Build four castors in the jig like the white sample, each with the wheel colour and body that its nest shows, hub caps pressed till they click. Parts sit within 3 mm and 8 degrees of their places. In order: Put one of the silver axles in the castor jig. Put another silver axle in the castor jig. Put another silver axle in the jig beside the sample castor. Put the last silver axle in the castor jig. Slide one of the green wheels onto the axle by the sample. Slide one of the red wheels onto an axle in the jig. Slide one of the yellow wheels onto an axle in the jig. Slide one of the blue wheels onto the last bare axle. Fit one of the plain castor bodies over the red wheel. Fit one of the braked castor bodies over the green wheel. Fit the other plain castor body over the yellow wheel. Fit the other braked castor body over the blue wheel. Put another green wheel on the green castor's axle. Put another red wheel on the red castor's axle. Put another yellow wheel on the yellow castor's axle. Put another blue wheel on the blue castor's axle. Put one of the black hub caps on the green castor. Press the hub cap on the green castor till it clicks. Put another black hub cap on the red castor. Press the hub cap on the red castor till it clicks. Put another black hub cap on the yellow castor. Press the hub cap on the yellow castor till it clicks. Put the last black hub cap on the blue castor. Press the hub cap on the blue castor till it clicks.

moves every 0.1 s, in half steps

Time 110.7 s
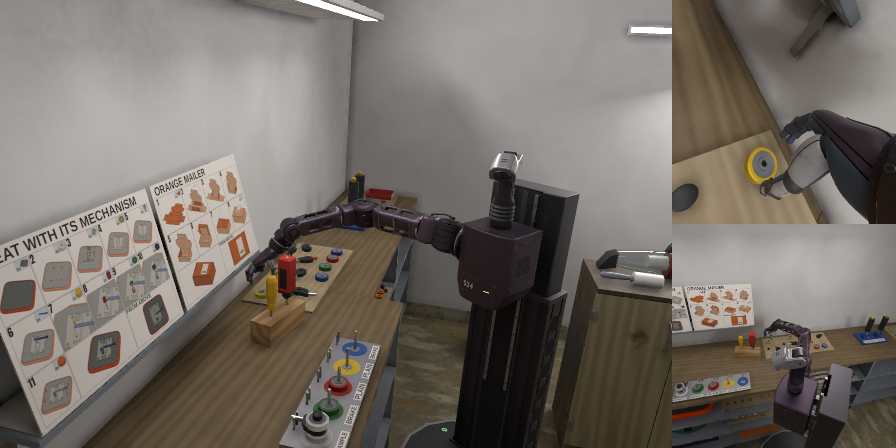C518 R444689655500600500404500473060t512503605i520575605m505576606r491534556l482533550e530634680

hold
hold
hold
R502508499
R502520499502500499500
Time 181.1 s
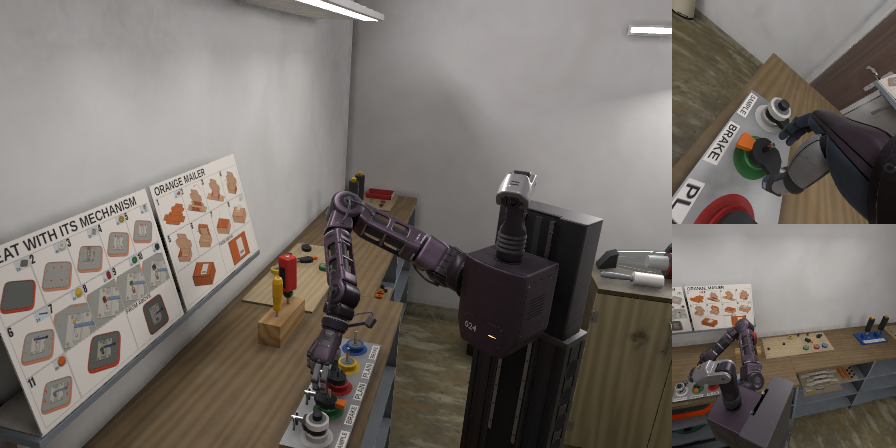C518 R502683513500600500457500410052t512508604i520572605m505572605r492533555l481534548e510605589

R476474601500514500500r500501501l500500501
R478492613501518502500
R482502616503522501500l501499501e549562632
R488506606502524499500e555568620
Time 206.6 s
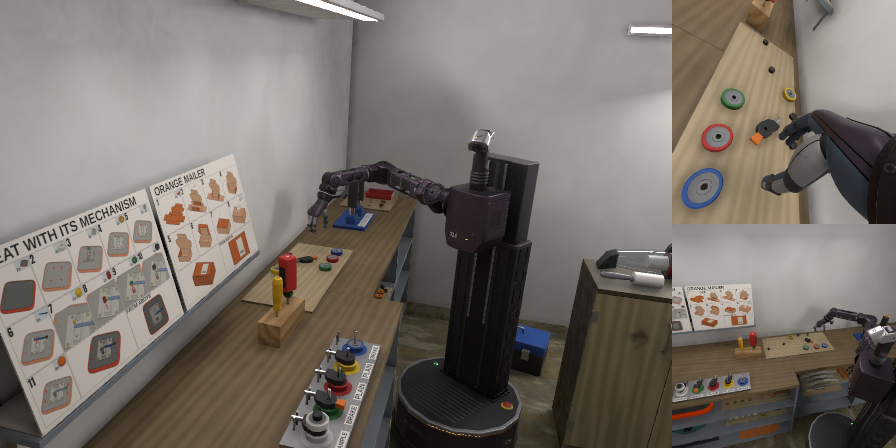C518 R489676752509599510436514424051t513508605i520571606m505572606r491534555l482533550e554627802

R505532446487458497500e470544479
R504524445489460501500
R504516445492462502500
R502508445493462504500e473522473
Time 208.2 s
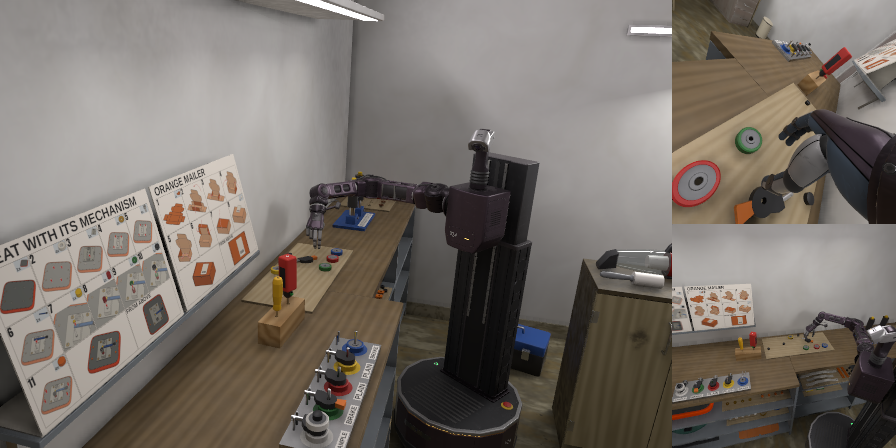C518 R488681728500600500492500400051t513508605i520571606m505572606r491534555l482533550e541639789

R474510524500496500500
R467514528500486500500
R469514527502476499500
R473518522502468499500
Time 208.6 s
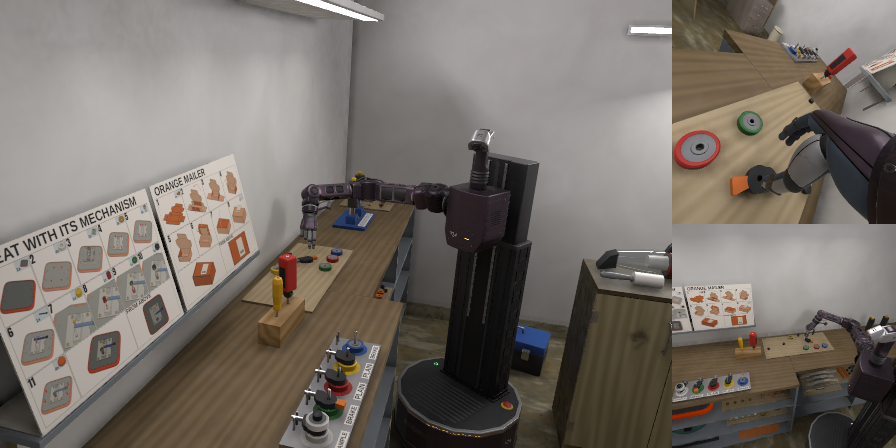C518 R481684734501600500504500400051t513508605i520571606m505572606r491534555l482533550e538641785

R479524517500468500500e473502455
R487528511500474500500e482492464
R493524508501482502500e484492472
R499516503e493496486
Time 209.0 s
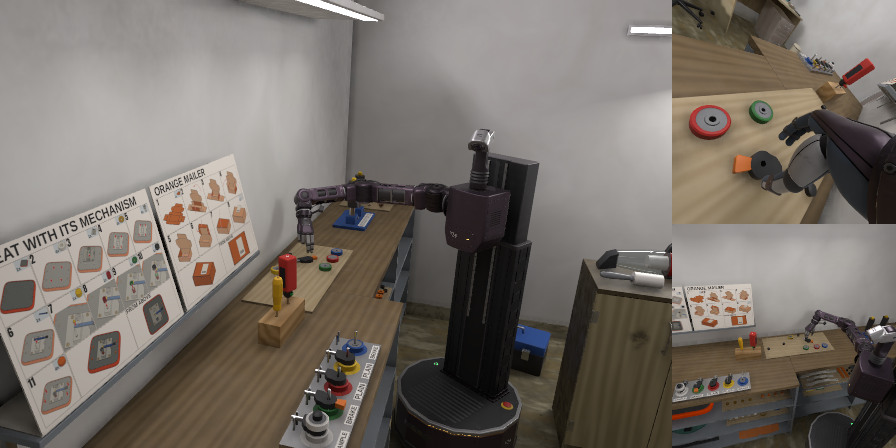C518 R479689736501600500520500402051t513508605i520571606m505572606r491534555l482533550e534641777

hold
hold
hold
R503508501
R504520500501500502500
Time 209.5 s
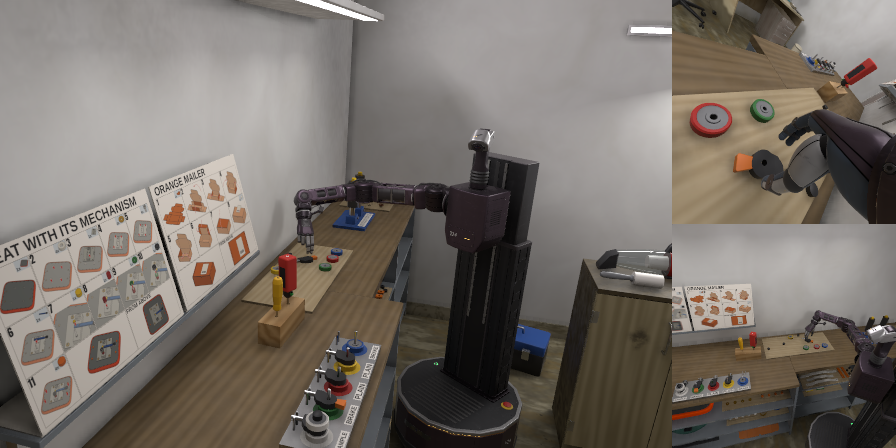C518 R479690736500600500521500402051t513508605i520571606m505572606r491534555l482533550e534641777

R504532498
R502538499t500504500i500496500m500495500
R502534499
R502526499m500495500
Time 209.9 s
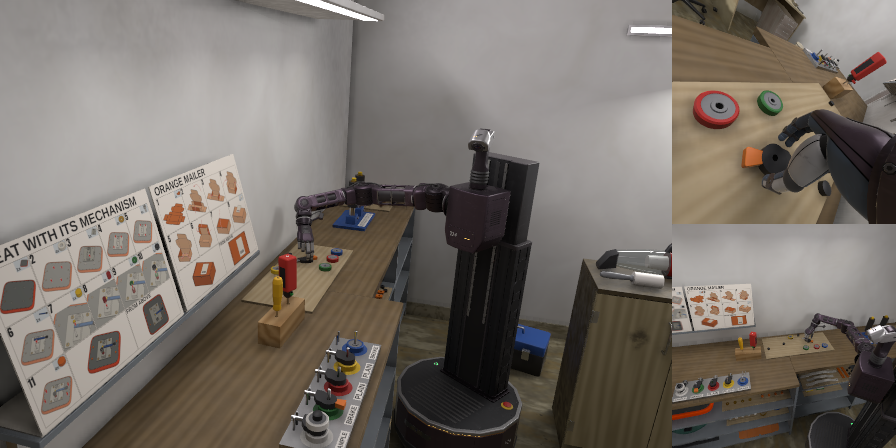C518 R479697736500600500521501402048t513509605i520569606m505569606r491534555l482533550e534643776

R504516498t500503500i500495500m500494500
R502508499t500504500i500495500m500494500
R502502499i500495500m500494500
Rt500499499i500493499m500499499
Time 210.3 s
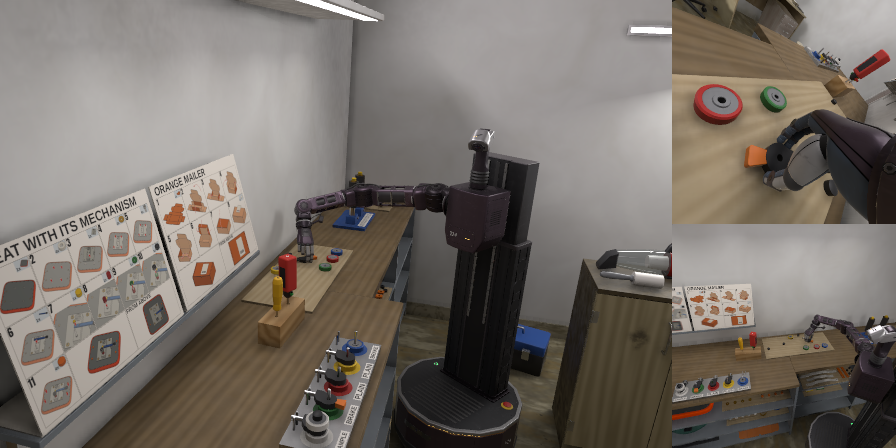C518 R479700736500600500521500402038t513512605i520563606m505563606r491534555l482533550e533644775

Ri500493499
Ri500494500
Rt500505500i500499500m500498500
Rt500512499i500498499m500495499r500500498l500500498
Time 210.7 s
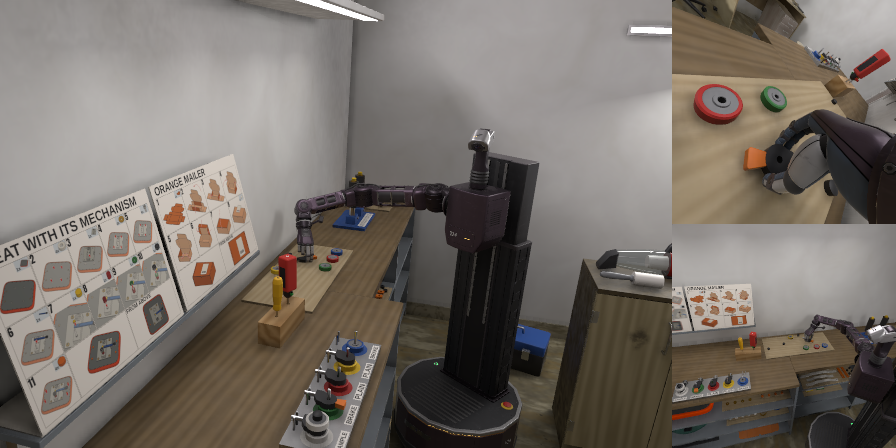C518 R479700736500600500521500402038t513510604i520558606m505563605r491534555l482533550e533644775

Rt501514499m500495499l501500498
R504486498i499495499m500494499r500500497
R505464497t501514498i499494499m500493498l501501498
R517446485500504500500t501515497i499492498m500492497r500500498l501500498
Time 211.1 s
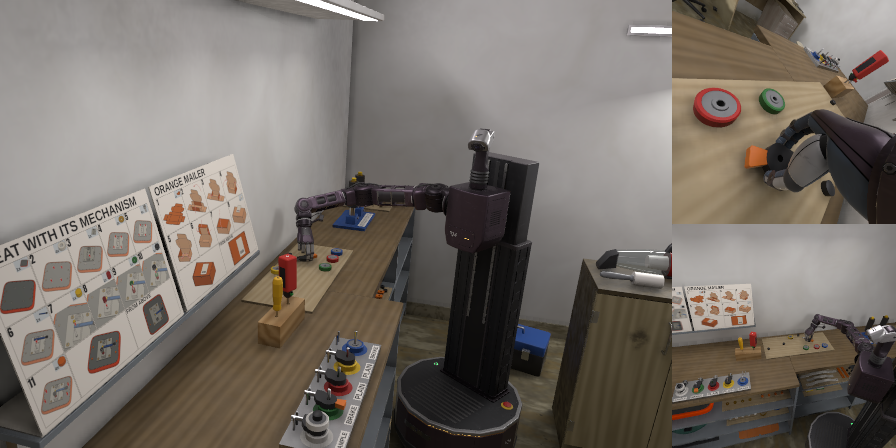C518 R479697736500600501521501402035t513513604i520559605m505562605r491534553l482533548e534643776

R536440464498514501500t501516497r500500498
R551448450500524500500t501518497i499491498m499490497r500500498l500500498
R561460443500532500500t501520496i499490498m499489497r500500498l500500498
R562470440500538500500t502523495i499489498r500500498
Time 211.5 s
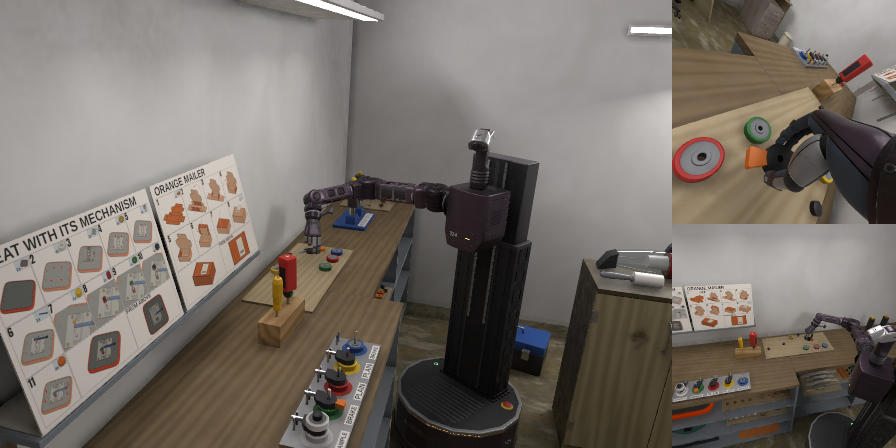C518 R488687727499600501506501400034t513513604i520558605m505561605r492534550l482533546e539639786

R563476438497540499500t502524494m500488496r500501498l500500498
R563478438497540499500r500501498
R563480438499540498500i498489497m500488497l500501499
R563480438499538498500
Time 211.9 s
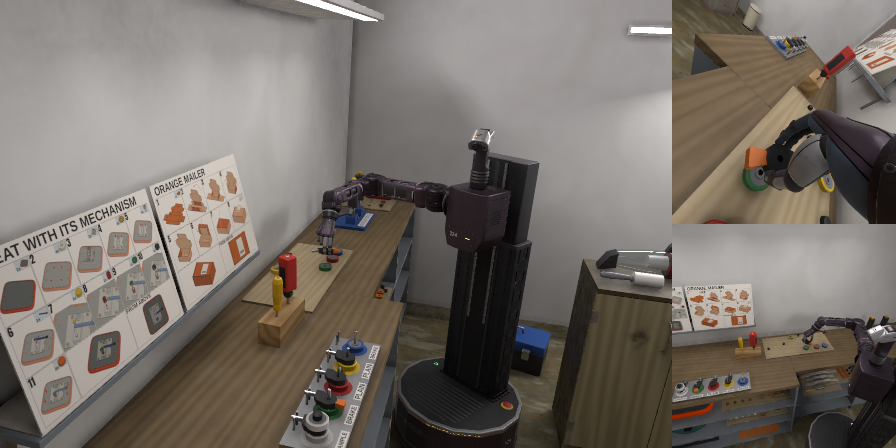C518 R500682714499600501477501403033t513514604i520558605m506561605r492535548l482533544e542637791

R563480438497538499500
R563480438497540499500m499488496r500501499l500501499
R563480438499540498500e477496471
R561480439499540498500e470496457
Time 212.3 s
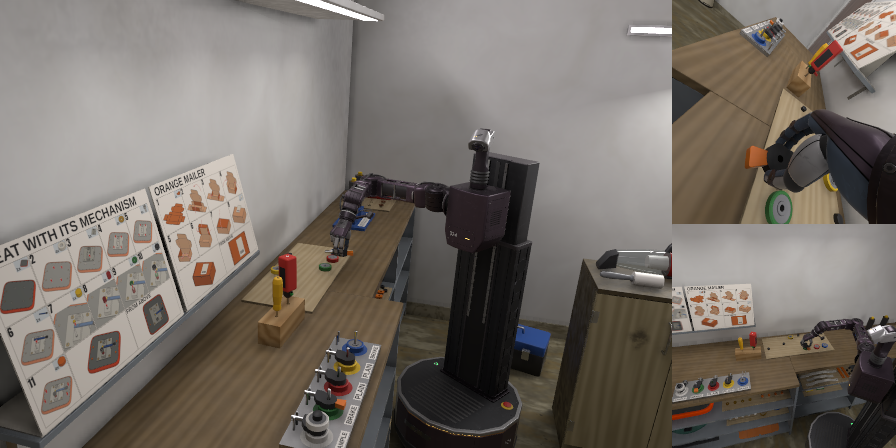C518 R513679702500600500452500412033t513514604i520558605m505561605r492535547l482535543e540636787

R561478439500540500500e465500443
R559478439500536500500e461498435
R555480444500528500500e465496428
R548484452499518498500e471488436
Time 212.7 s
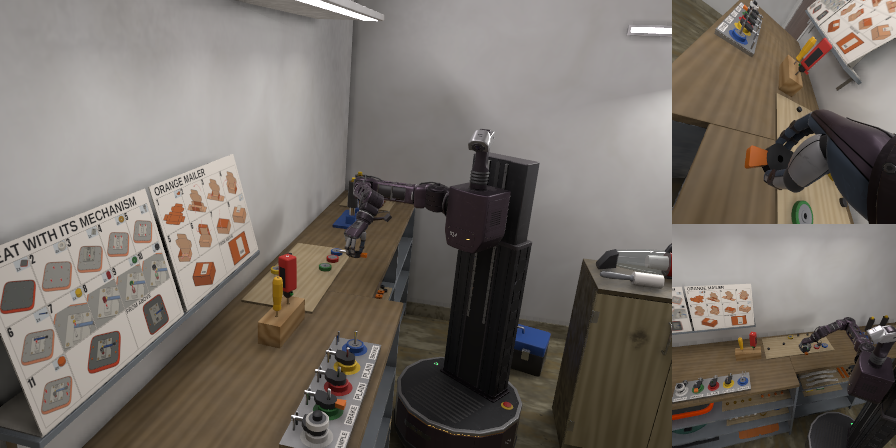C518 R525674690499600500432500427033t513514604i520558605m505561605r492535547l482535543e532636774

R538488464499508498500
R524492477500504500500
hold
hold
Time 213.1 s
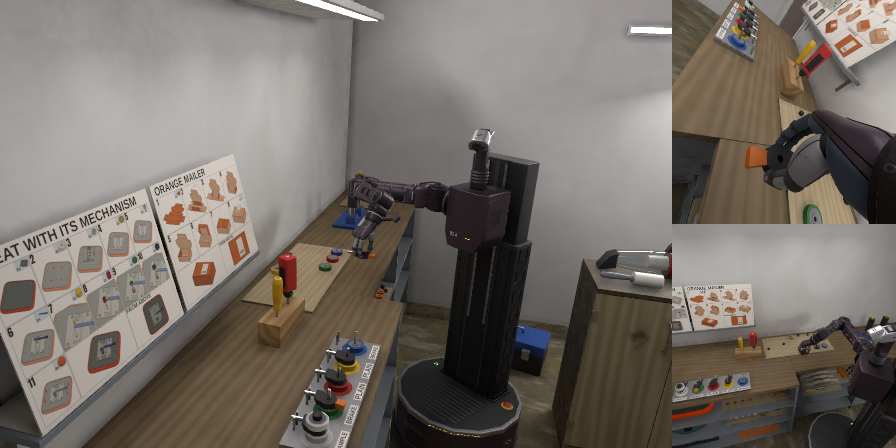C518 R530673684500600500429500430033t513514604i520558605m505561605r492535547l482535543e529634767

hold
B502502500
B506506500
B512512500
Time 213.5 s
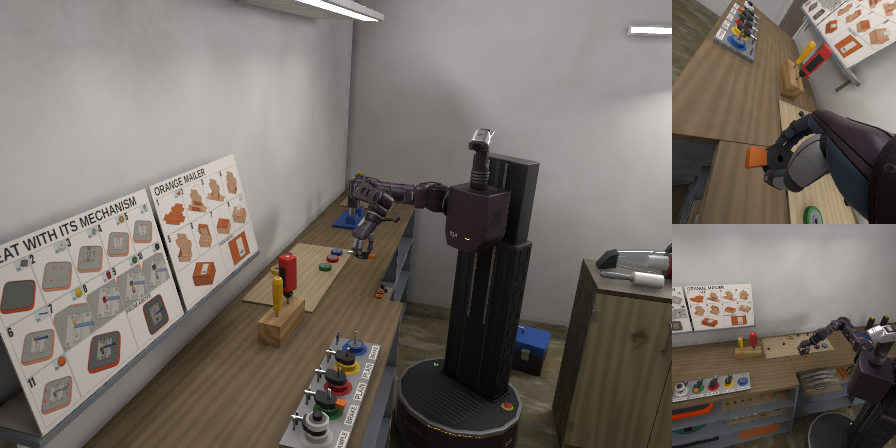C518 R530673683500600500429500430033t513514604i520558605m505561605r492535547l482535543e529634765

Rt500523495r500501500 B519519500
R502500495 B525526500
B531531500
B536536499
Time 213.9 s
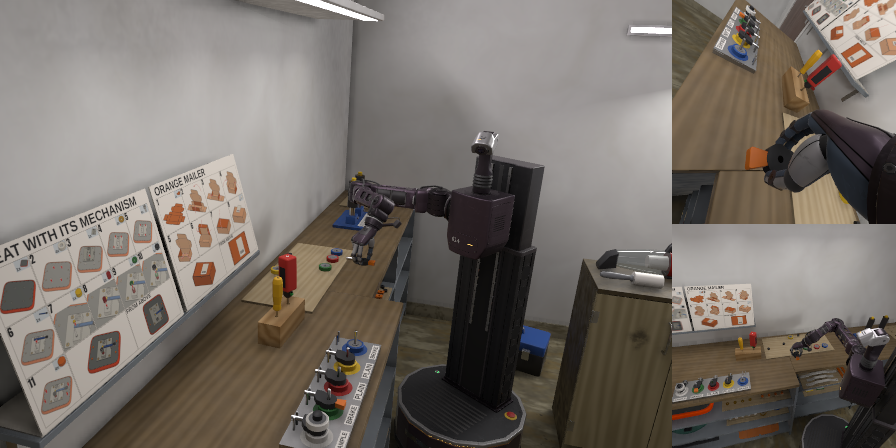C518 R529673669500600500429500430034t512514604i520558605m505561605r492536547l482535543e528634751

B540541499
B543545500
B547547500
B549549500
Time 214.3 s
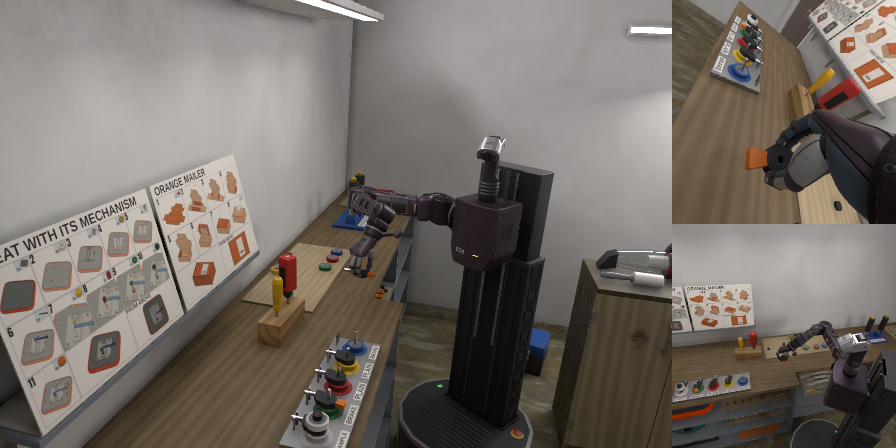C518 R527673639500600500429500430034t512513605i520558605m505561605r492536547l482535543e526634725

B550550499
B549550499
B549550499
Rt502524495 B547548500
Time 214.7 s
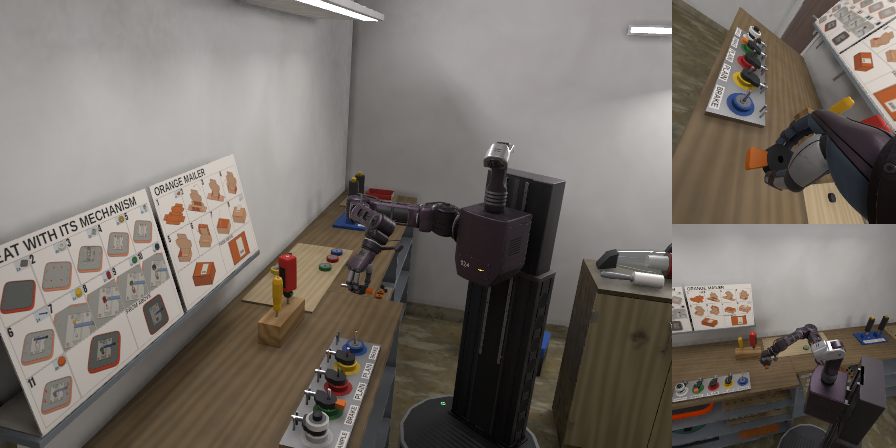C518 R525673610500600500428500430034t512513605i520558605m505561605r492536547l482535543e524634696

B545546500
B541542500
B537538500
B533533500
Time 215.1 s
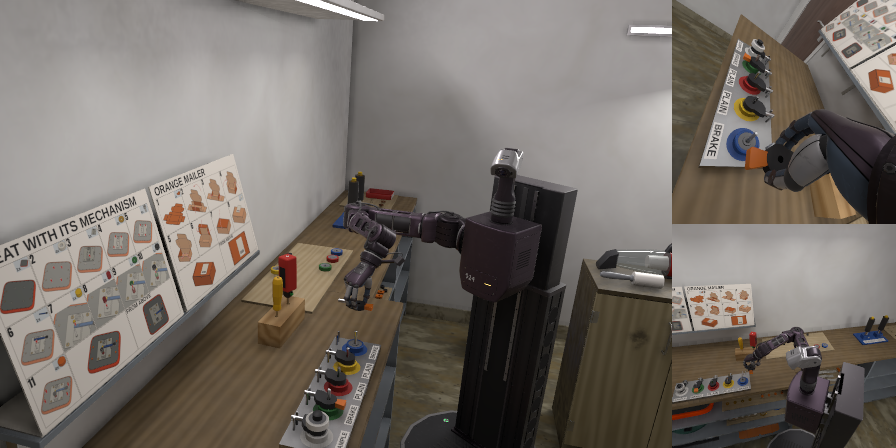C518 R523673585500600500428500430034t512514605i520558605m505561605r492536547l482535543e522634670

B528527499
B521521499
B514515500
B508508500
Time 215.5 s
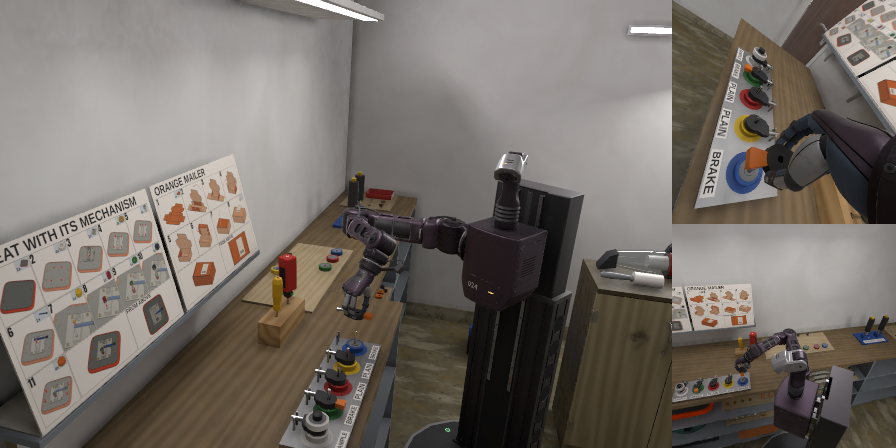C518 R522673574500600500428500430034t512514605i520558605m505561605r492536547l482535543e521634657

hold
hold
hold
hold
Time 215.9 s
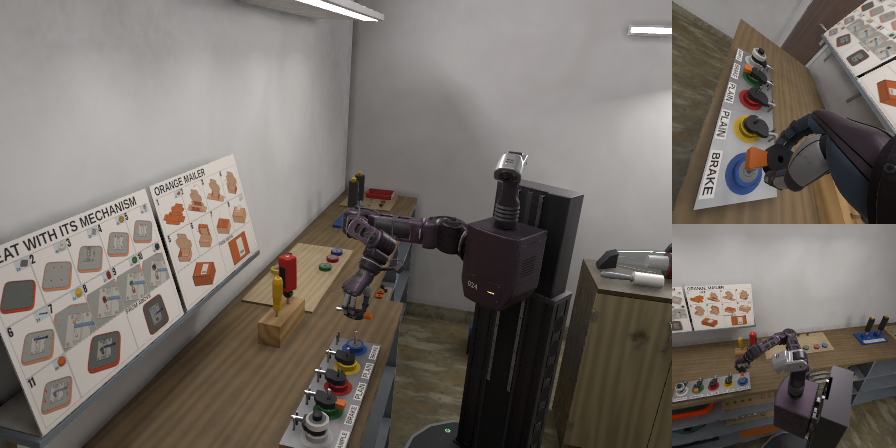C518 R521673574500600500428500430034t512514605i520558605m505561605r492536547l482535543e521634656

hold
hold
Rt503524494m500487495
hold
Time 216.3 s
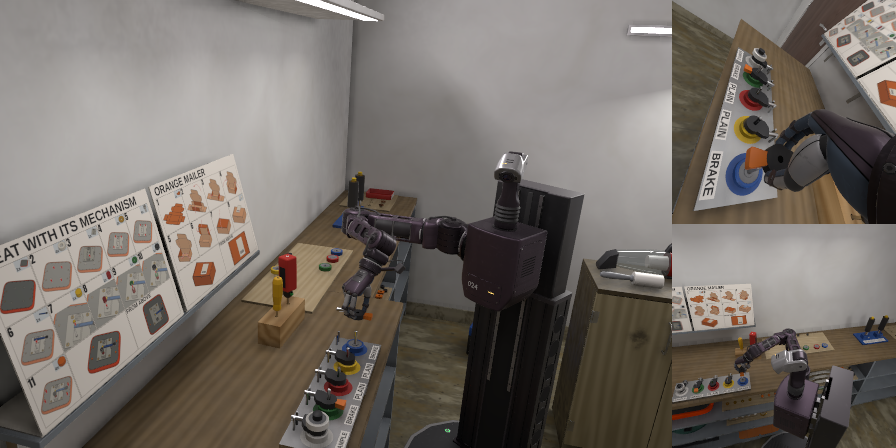C518 R522673574500600500428500430033t513513605i520558605m505561605r492536547l482535543e521634656

hold
hold
hold
hold
R501508497500496500500
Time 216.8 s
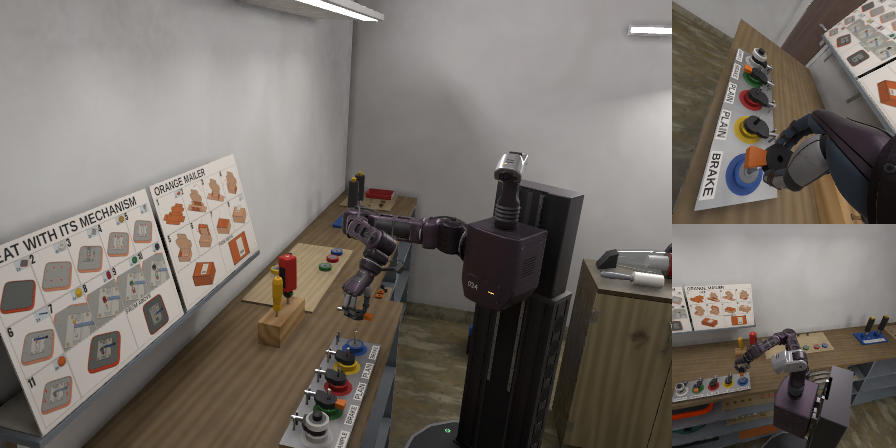C518 R522673574500600500428500430033t514514605i520558605m505561605r492536547l482535543e521634656

R497520495500494500500e501502502
R498528496e500498504
R501530497e502504504
R504530498e500508504
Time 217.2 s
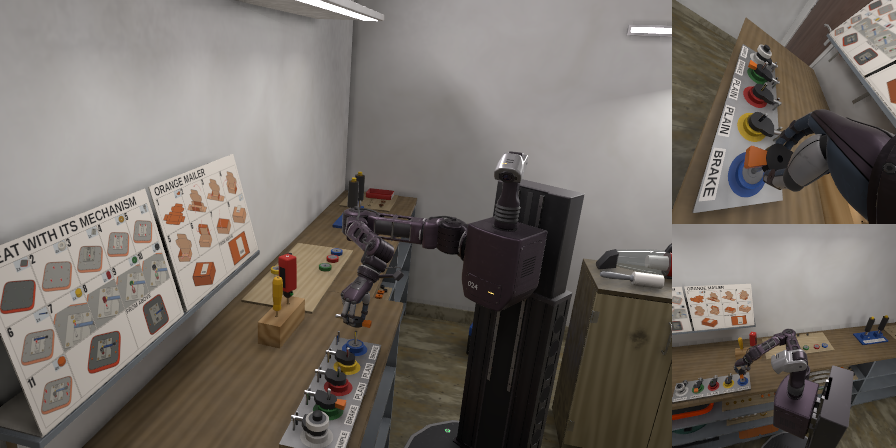C518 R521679573500600500430500428033t514514605i520558605m505561605r492536547l482535543e521635656

R502528499
R502522499t500524494m499488496
R502516499
R502512499
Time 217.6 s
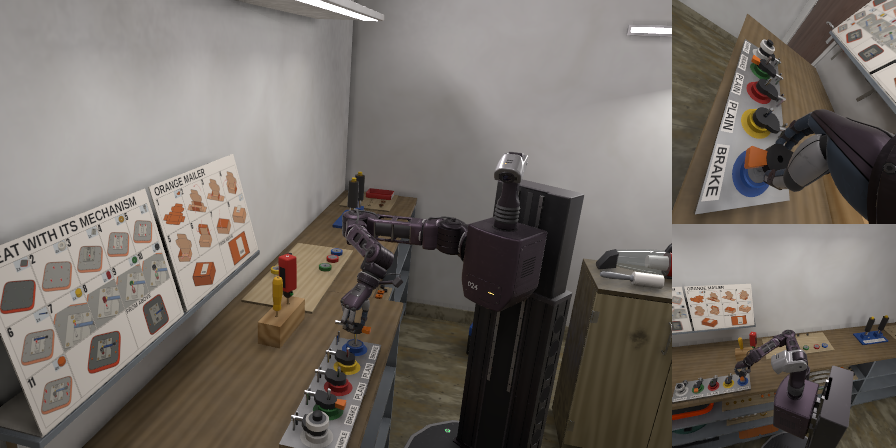C518 R521683573500600500430500428033t513514605i520558605m505561605r492536547l482535543e521637656

R502510499
R502508499
R502506499
hold
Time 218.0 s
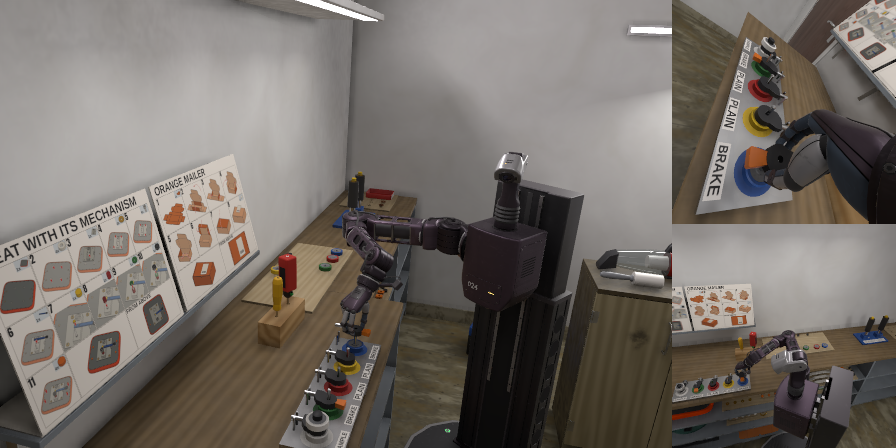C518 R521685573500600500430500428033t513514605i519558605m505561605r492536547l482535543e521638656

hold
hold
R502512499
R502524499
R502530499
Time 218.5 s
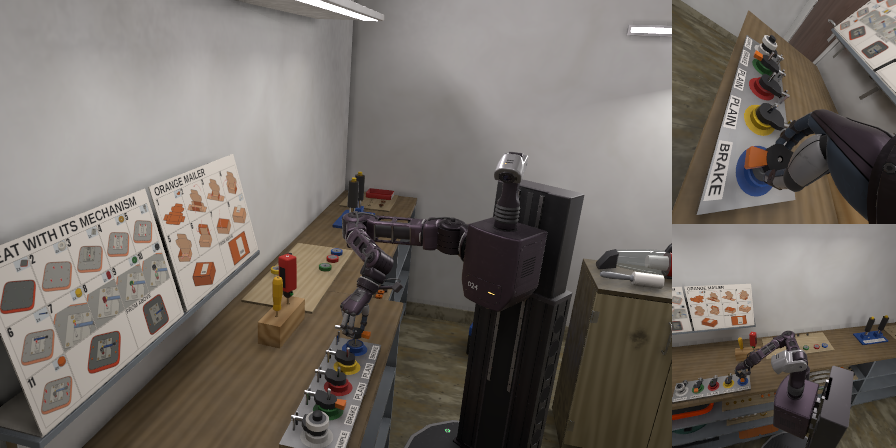C518 R521687573500600500430500428033t513514605i519558605m505561605r492536547l482535543e521639656

R502528499
R502522499
R503516501t500518496i499492498m500491497
R502510499t500506499i500497499m500497499
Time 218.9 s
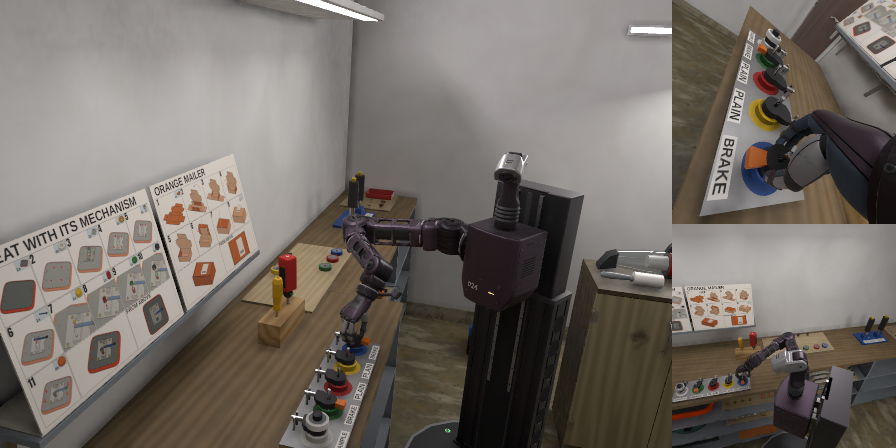C518 R521692573500600500430500428034t513513605i519558605m505561605r492536547l482535543e521641656

R502506499t500499500i500501500m500501500
Rt500497500i500503500m500503500
R502500499t500496500i500505500m500505500
Rt500495500i500511500m500508500r500498502l500499503
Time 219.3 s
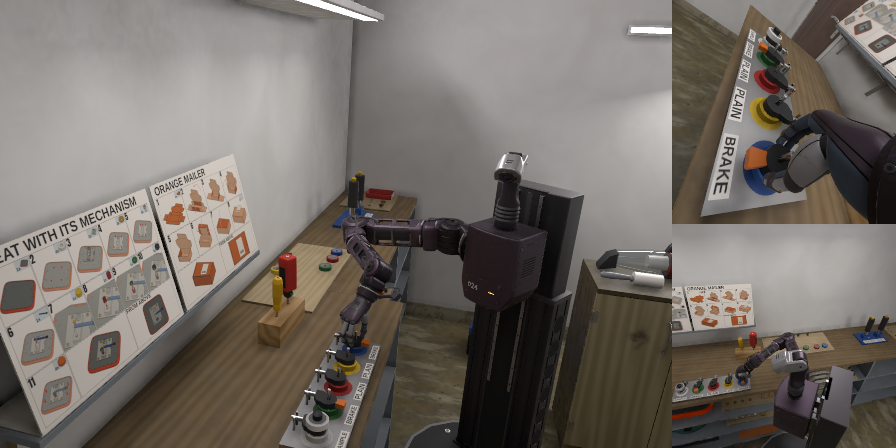C518 R521693573500600500430500428040t513510605i520561605m505564605r492536547l482535543e521642656

Rt500498500i500509500m500505500r500499503
Rt500501500i500505500r500498506l501498505
R503488501t500495500i500508500m501507500l500500503
R502466504r500500503l500500503
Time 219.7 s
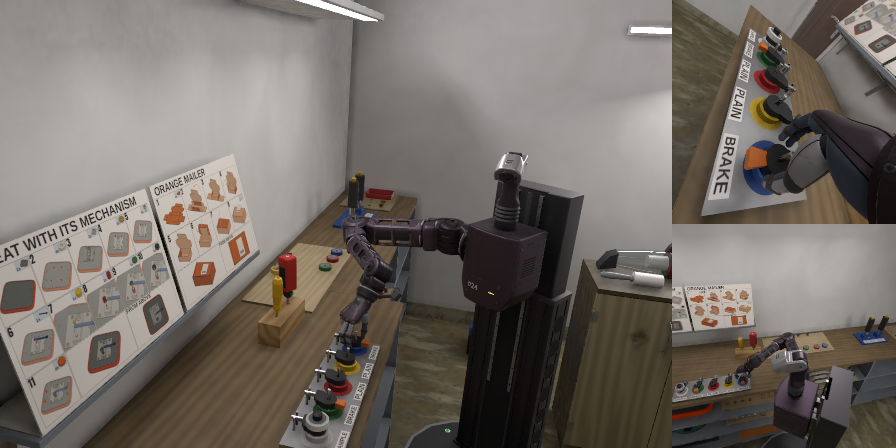C518 R521693573500600500430500428050t513508605i520570606m505570605r492534552l482533547e521641656

R499452521t500495500r500500502l500500501
R494450550m500502500r500500502l500500501
R488462580
R484478599500502500500l500500501
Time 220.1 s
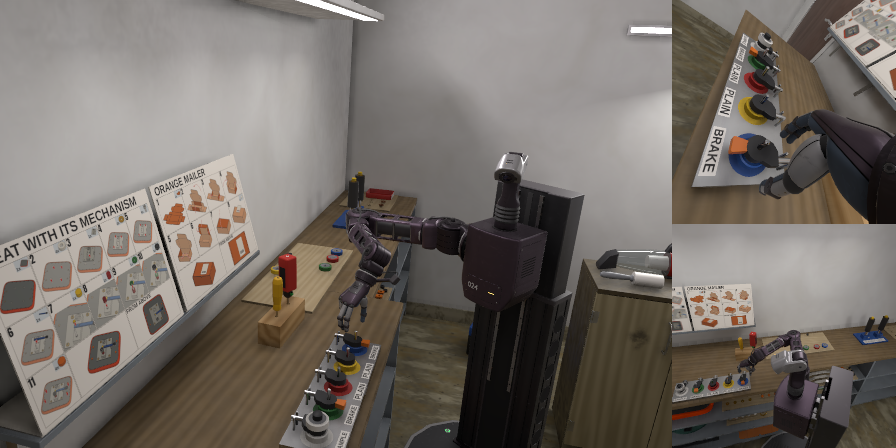C518 R519684582500600500430500428060t513503605i520576605m505576605r492534555l482533549e526637667

R482492609500504500500l501499501
R483500611500504500500
R483502611502504499500
R483500611502506499500
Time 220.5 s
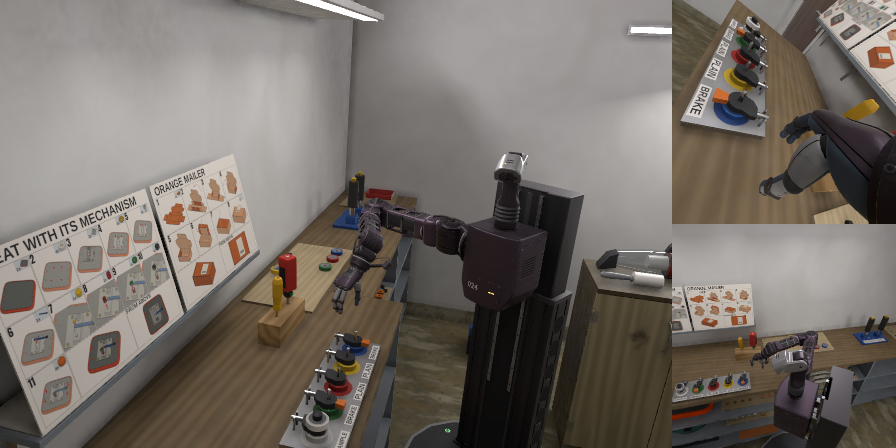C518 R516683603500600499429499430060t513503605i520576605m505576605r492534555l482533550e542635689

R482500612e599488574
R482502612500504500500e599496560
R482502609500506500500
R482502612
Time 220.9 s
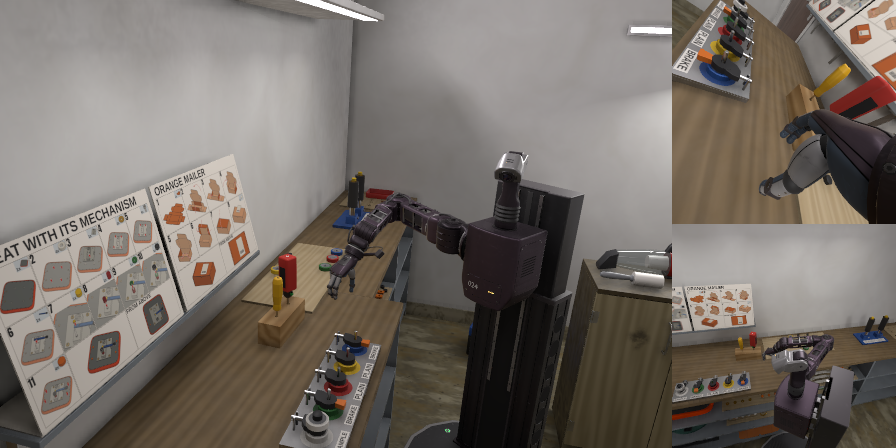C518 R512683629500600499426500433060t513503605i520576605m505576605r492534555l482533550e563633702

R481502610503504501500
R481500610503504501500
R481500610501506502500e558498514
R481502610e550506511
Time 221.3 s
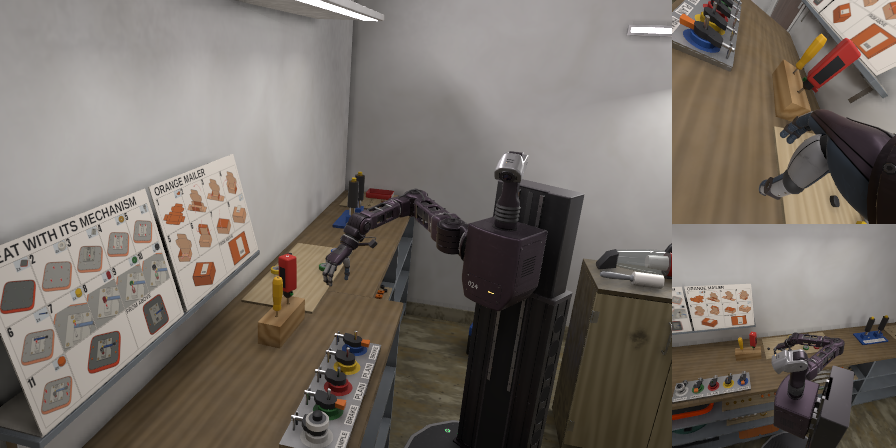C518 R508683652500600500423500436060t513503605i520576605m505576605r492534555l482533550e578631707

R481502610500504500500e540516509
R482502609502504499500
R482502609502504499500
R482502609502504499500
